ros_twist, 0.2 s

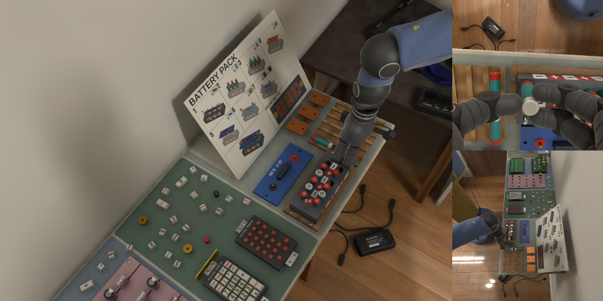R 692 -154 92, -3 6 -100, -49 87 7, 8, tips 0 -17 159, 15 14 160, -15 13 160. Base. Camera 227 318 1092, 53 -15 -83, -40 -91 -9

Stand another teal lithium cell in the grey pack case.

twist: {linear: {x: 0.000, y: 0.000, z: 0.000}, angular: {x: 0.00, y: 0.00, z: 0.00}}
gripper: {position: 0.007}
thumb: {thumb_x: 0.000, thumb_y: 0.001, thumb_z: -0.005}
index: {index_x: 0.000, index_y: 0.009, index_z: -0.001}
middle: {middle_x: 0.000, middle_y: 0.008, middle_z: -0.001}
cmd_vel: {linear: {x: 0.000, y: 0.000}, angular: {z: 0.00}}
